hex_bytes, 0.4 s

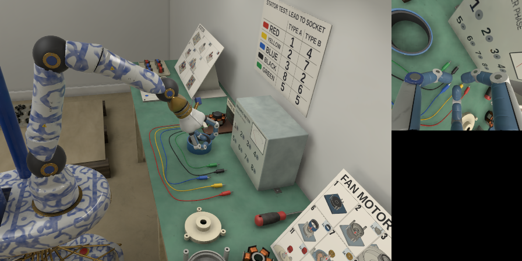R 72 641 892, 57 82 9, 54 -29 -79, 19, tips 0 -18 133, 15 8 132, -15 9 132. Base. Camera 1539, 2 56 83, 100 -4 0

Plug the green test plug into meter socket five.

71877E977800800800DDC800800800800800800800800800800800800
